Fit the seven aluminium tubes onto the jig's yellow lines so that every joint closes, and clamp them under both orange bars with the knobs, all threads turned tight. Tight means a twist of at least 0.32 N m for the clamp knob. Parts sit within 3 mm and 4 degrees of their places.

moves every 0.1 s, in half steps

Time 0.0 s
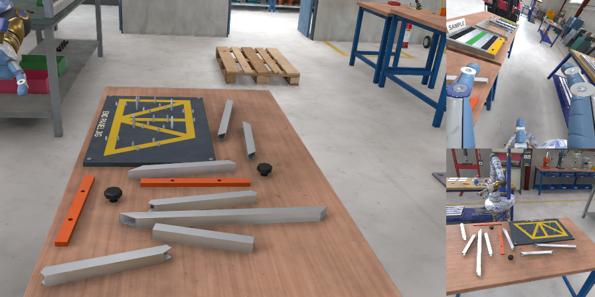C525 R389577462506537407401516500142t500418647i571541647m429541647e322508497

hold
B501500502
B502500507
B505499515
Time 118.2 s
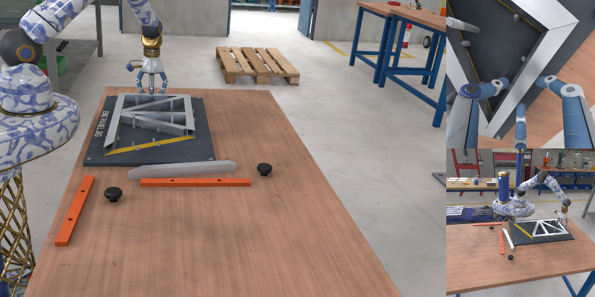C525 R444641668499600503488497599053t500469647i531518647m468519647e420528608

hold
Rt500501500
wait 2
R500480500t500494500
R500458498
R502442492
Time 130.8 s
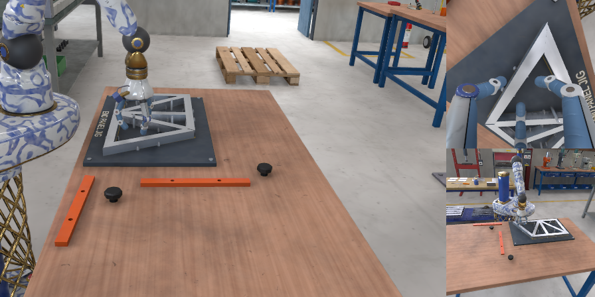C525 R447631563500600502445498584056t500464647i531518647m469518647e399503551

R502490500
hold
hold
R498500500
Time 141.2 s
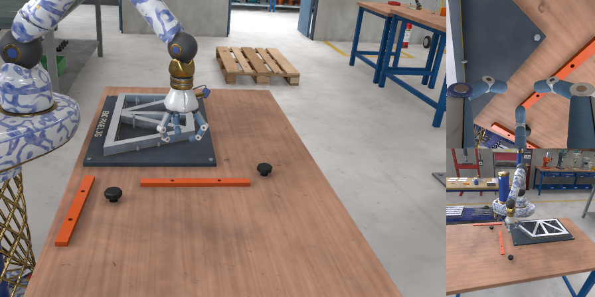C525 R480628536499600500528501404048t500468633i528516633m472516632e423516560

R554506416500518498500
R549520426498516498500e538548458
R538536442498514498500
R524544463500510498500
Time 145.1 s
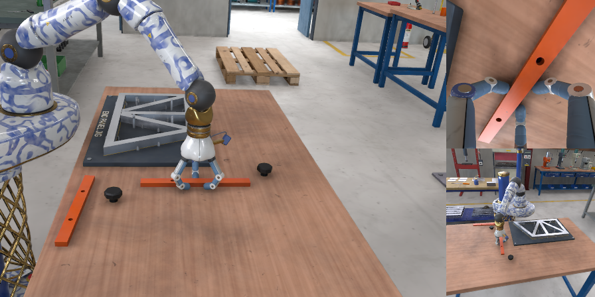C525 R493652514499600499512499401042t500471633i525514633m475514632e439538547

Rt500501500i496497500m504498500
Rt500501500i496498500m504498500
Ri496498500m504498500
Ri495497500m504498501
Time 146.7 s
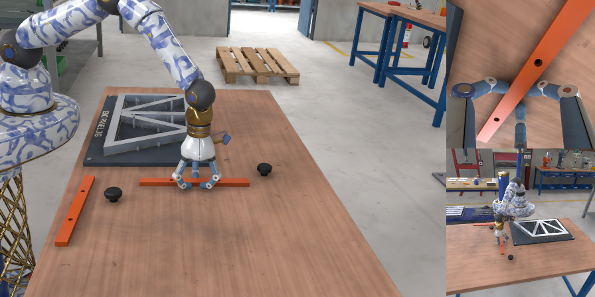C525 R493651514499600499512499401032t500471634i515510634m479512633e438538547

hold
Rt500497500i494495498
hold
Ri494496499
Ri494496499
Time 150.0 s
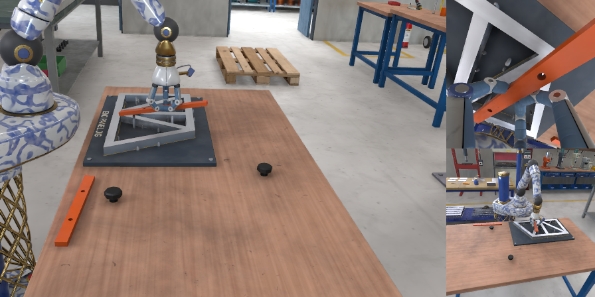C525 R464629594500600499512499401018t500470634i499507630m488507629e407508586

R464496598
R462494598
R462494598
R464496596
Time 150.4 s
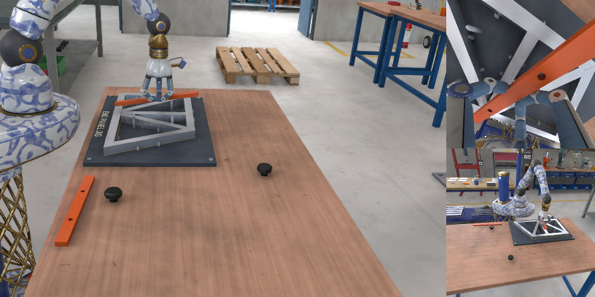C525 R456629616501600499512499401018t500470634i499507630m488507629e403508595

R466496590
R468494581
R473496567
R478500555
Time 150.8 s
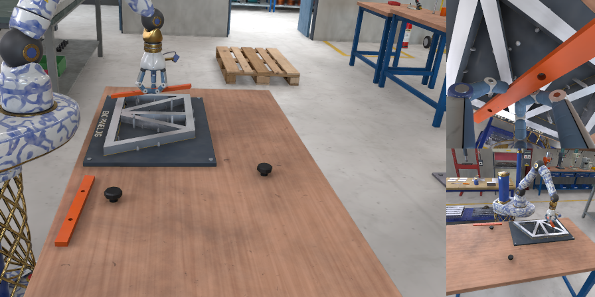C525 R450629632501600499512499401018t500470634i499507630m488507629e399510602

R486504539
R491504522
R496504508
hold
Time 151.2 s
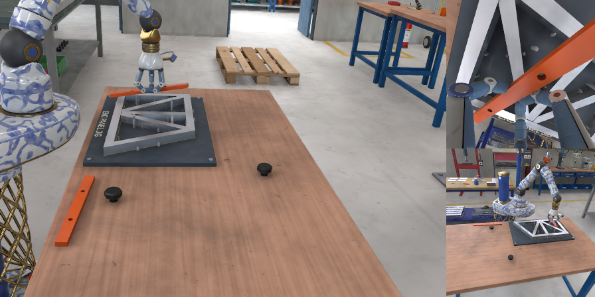C525 R447631640500600499512499401018t500470634i499507630m488507629e399512606

hold
hold
R500494498502500502500
hold
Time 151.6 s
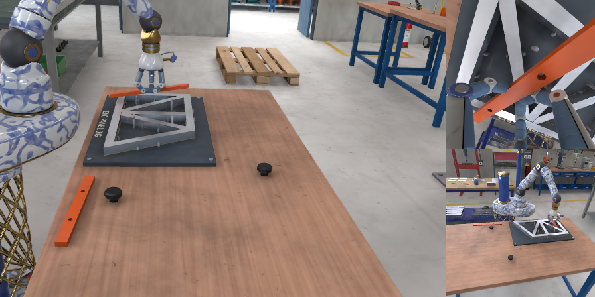C525 R447631640500600500512500401018t500470634i499507630m488507629e400512606

hold
hold
hold
hold
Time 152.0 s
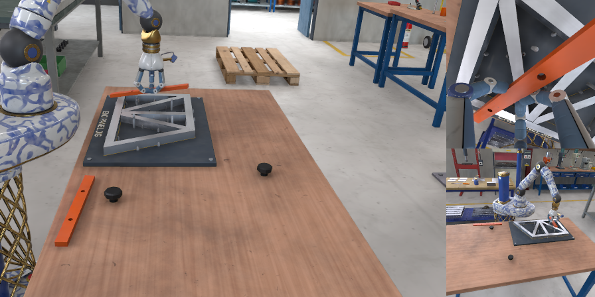C525 R447631640500600500512500401018t500470634i499507630m488507629e400512606

hold
hold
hold
R504498502500494506500
R510502502500488510500
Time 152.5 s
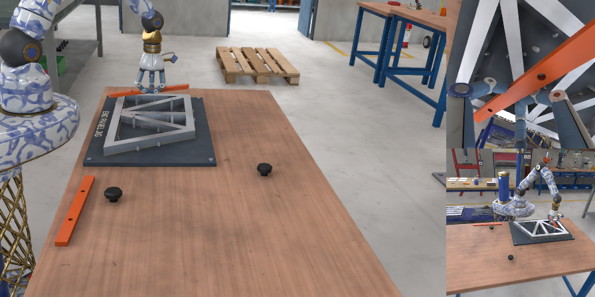C525 R448631640498600500514500401018t500470634i499507630m488507629e401512606

R514504501503486512500
R512504501503486514500
R512504501503486514500
R512506501503484514500
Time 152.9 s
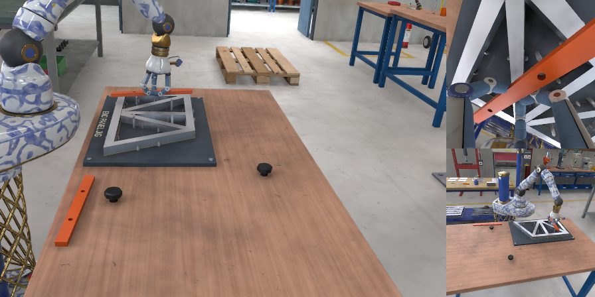C525 R451634641487599500526504403018t500470634i499507630m488507629e408516606

R510504502505484514500
R510502502505486512500
R508502500502490510500
R506500500502494506500
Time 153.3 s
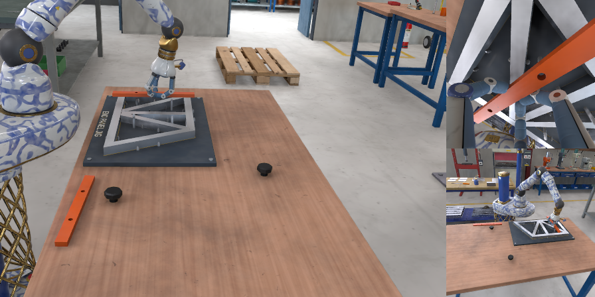C525 R452635641479598501534508406018t500470634i499507630m488507629e414521606

R504498500
hold
R500494500500500502500
hold
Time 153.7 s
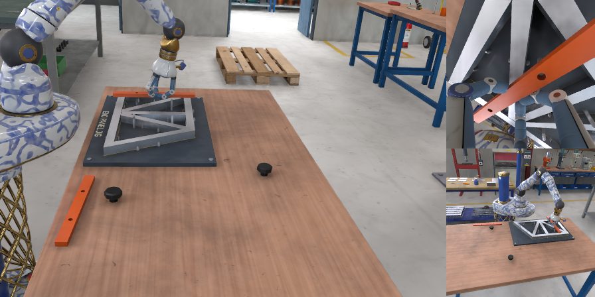C525 R453635641478598501535509407018t500470634i499507630m488507629e415521606

hold
hold
R500496498504500500500
R500498498506500502500
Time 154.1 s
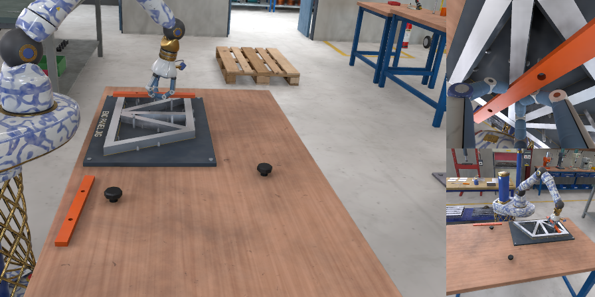C525 R453635641478597502535510407018t500470634i499507630m488507629e415521605

R500502498
R500504498
R500506498
R500506498
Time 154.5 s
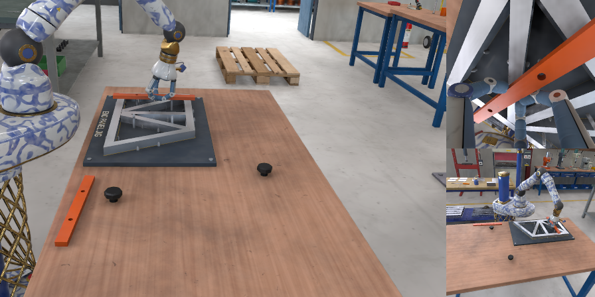C525 R453638641477597503535511407018t500470634i499507630m488507629e416522605

R500506500
R500506500
R500506500
R500506498e508504496
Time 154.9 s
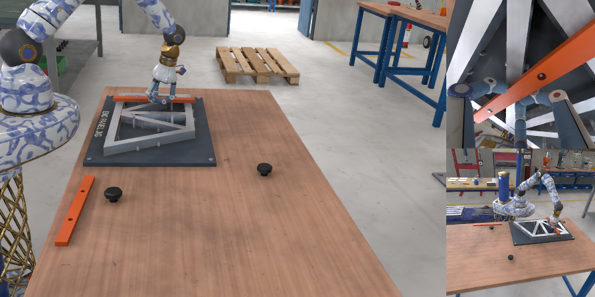C525 R453640641477597503535511407018t500470634i499507630m488507629e417523606

R500506500e508504496
R500504500
R500502500m519491484
R500500498
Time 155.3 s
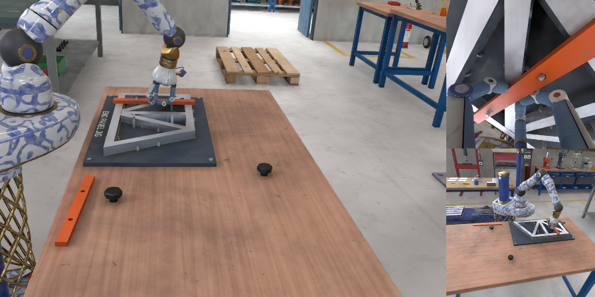C525 R453642641477597503535511407018t500470634i499507630m488507629e418524606

hold
Rm519490483
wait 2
R498500500500502498500t500516491i487489486m513493490
R498498502t500504498i497497497m504498498
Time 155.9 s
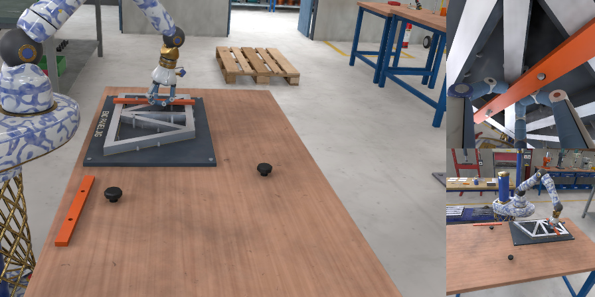C525 R453642641478598503534511407018t500470634i499507630m488507629e418524606

R498494502500500496500t500499501i501500500m500500501
R498490504500500492500i501500500m499500500
R498486504500500490500t500499502i501500499m498501499
R498482502500500490500t500499502i501500498m498501499
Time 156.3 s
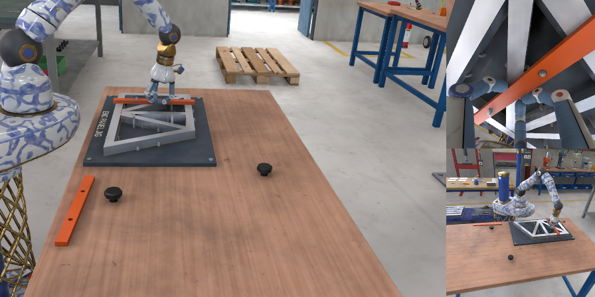C525 R452640641484599503535508407022t500468636i501510631m486507629e415522606

R500478502500500492500
R498480500500498494500i502499500m498502501
R500488500t500500499i509501502m493504503
Rt500500498i515503503m493505503
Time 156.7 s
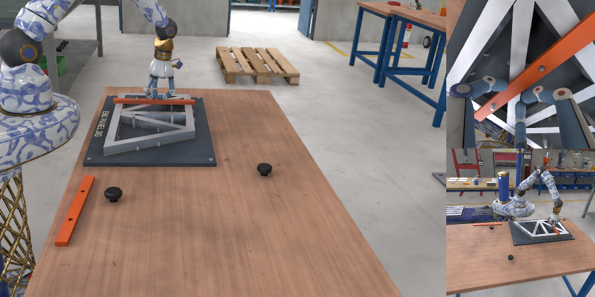C525 R452636641488599502536507407025t500467637i504509630m483509630e411519606

Rt500501496i518505502m494504502
Ri514504501m497502501
R500496498t500499499i511504500m495503501
R500478498t500497502i508504500m494503501
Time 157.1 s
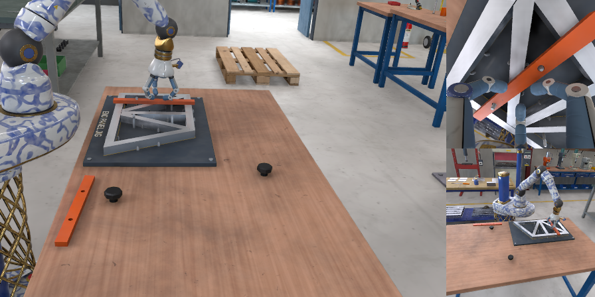C525 R453636641488599502536507407042t500468633i523514632m476514632e411519605

R498462492500498500500t500499501
R492460462502492498500t500501499
R491470430504486498500
R488484406504480498500
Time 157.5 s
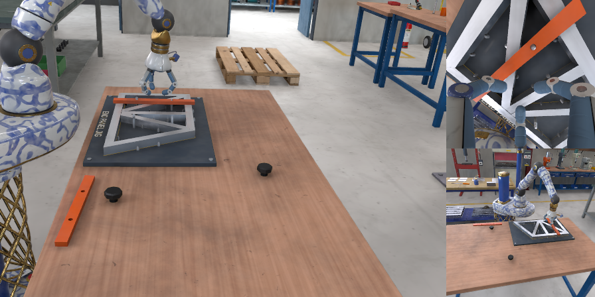C525 R451628631489599504543508410048t500468633i527516632m472516632e407512598

R485494397504478496500
R485498395504476496500
R485500393504476496500
R485500393502476496500
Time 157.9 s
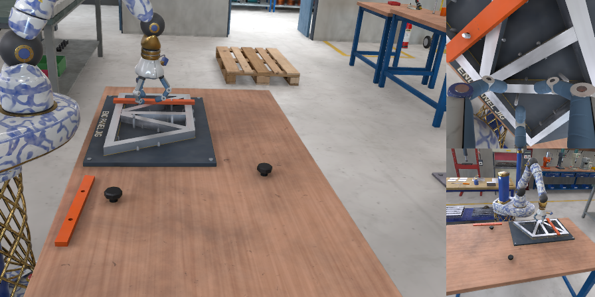C525 R447628607492599506559510420048t500468633i527516632m472516632e402505585

R485500393502478496500
R485500395500478496500
R485500393500476496500
R485500393500476496500
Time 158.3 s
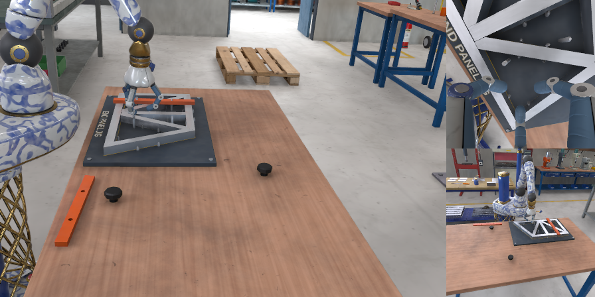C525 R444628584494600506573508432048t500468633i527516632m472516632e398501575

R487498392500476496500
R487498392498476496500
R485500395498476496500
R487500392498476496500
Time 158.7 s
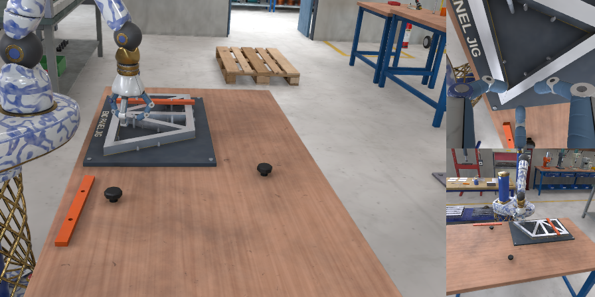C525 R440628560497600506584506447048t500468633i527516632m472516632e395500567

R487500390498476496500
R487500392498476496500
R487500392496476496500
R487500392496478496500
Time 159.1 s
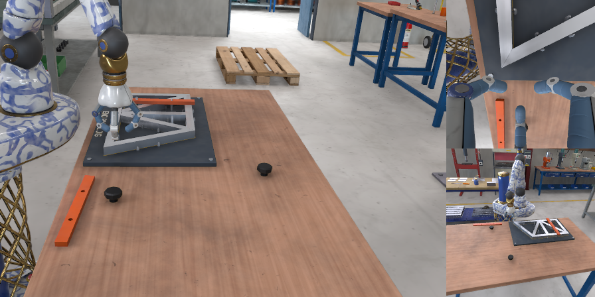C525 R437628539499600505592503461048t500468633i527516632m472516632e395500559

R487500392496476498500e506508458
R487500392496476498500e508510454
R487500390496476498500
R487500392496476498500
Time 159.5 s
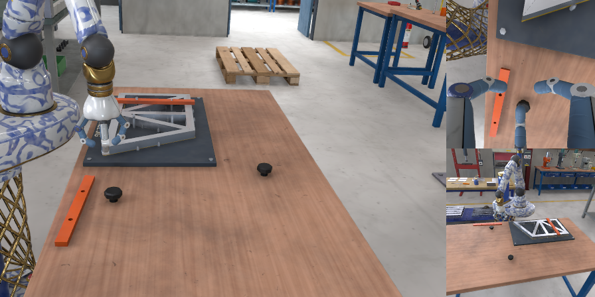C525 R433628515500600504598501478048t500468633i527516632m472516632e396502549

R487500392494476498500
R485500393494478498500
R487504396496478500500
R488518408496480500500
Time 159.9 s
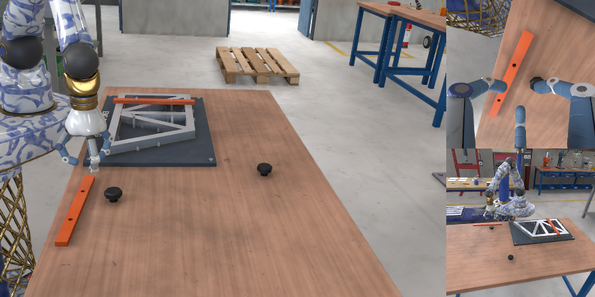C525 R430628492500600502600500496048t500468633i527516632m472516632e398507538

R491534424496484500500
R494542450496488500500
R499544476
R502536492498498500500
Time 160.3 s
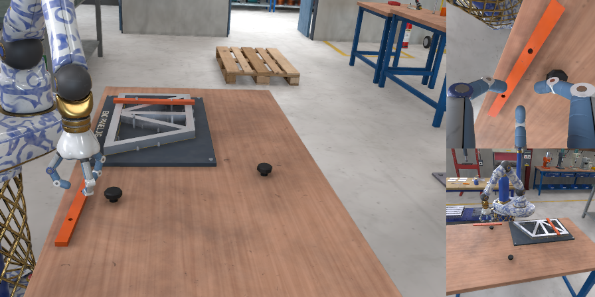C525 R428638480500600500600500505048t500468633i527516632m472516632e402514527

R502522498
R500510500
hold
hold
hold
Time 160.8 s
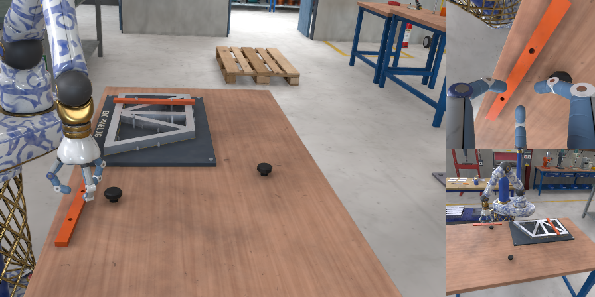C525 R428640479500600500600500505048t500468633i527516632m472516632e403515526

hold
R494510502500500502500
R490522504500500504500
R492528504
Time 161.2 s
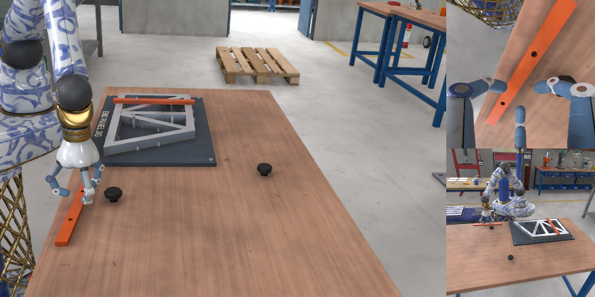C525 R427643480498600500600502505048t500468633i527516632m472516632e404516525

R496532502500500502500
R498532500
R500530500
R500522500
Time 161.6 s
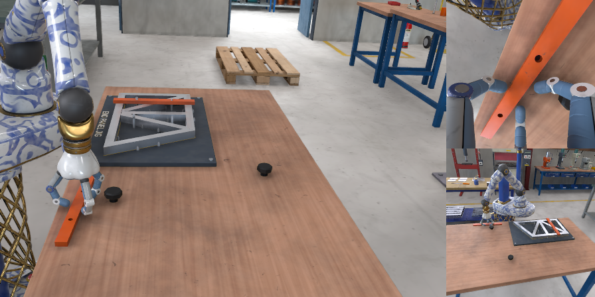C525 R427650480497600500600503505048t500468633i527516632m472516632e407520522

R500514500
R500506500
hold
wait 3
R500500502
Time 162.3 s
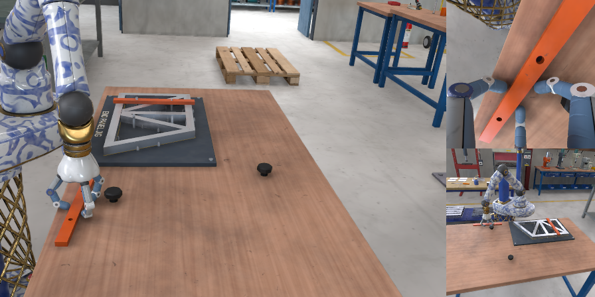C525 R427652480498600500600502505048t500468633i527516632m472516632e407521521

R498500504
R498498504
hold
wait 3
Rt500505499i496497500m504498500
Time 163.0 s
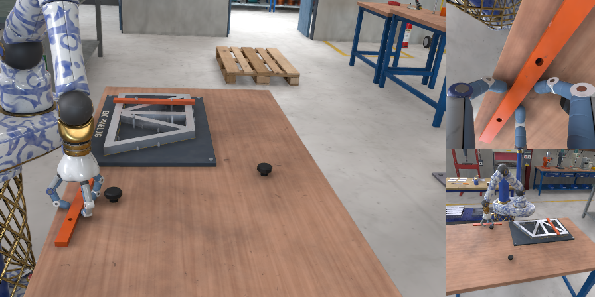C525 R426651481498600500600502505048t500468633i527516632m472516633e407521521

hold
Rt500504500m504498500
Rt500504500i496498500m504498500
Rt500501500i496498500m504498500
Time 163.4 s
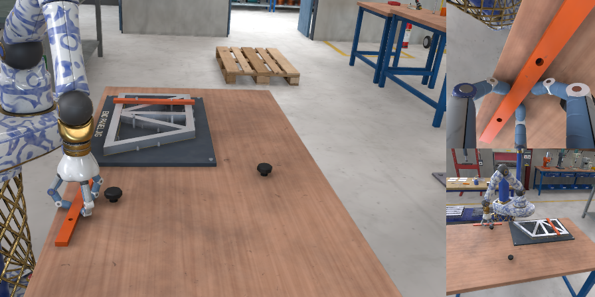C525 R426651481497600500600502505038t500473633i523513632m477513633e407521521

Ri496498500m504498500
Ri496497500m499500500
Ri496497500m499500500
Ri495497500
hold
Ri495497499
Ri495496499
Ri494496499
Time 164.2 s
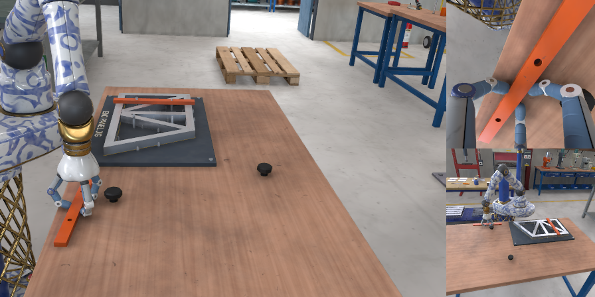C525 R426651481498600500600502505034t500472633i518511634m477513633e407521521

hold
Ri494496499
hold
Ri494495499
Ri494495498
Ri493495498
hold
Rt500497500i493495498
hold
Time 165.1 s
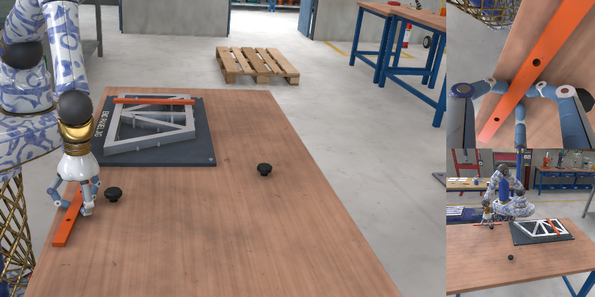C525 R426651481498600500600502505032t500470633i512509635m477513633e407521521

Ri493495498
Ri494495498
Ri496497498m501500499
Rt500510497i489492490m512494494
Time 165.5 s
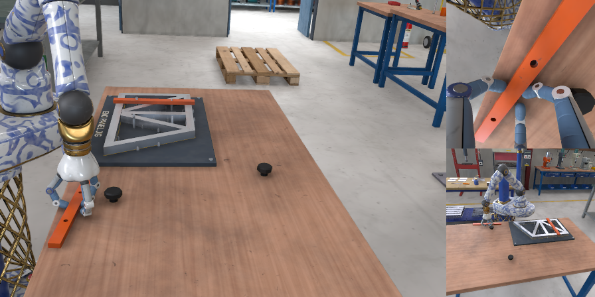C525 R426651481498600500600502505030t500466634i508506634m478513633e407521521

Rt500518492i480487479m521488485
Rt500524487i475484470m525486479
R500488500i480483473m516491487
R500466500t500522486i480482474m516490487
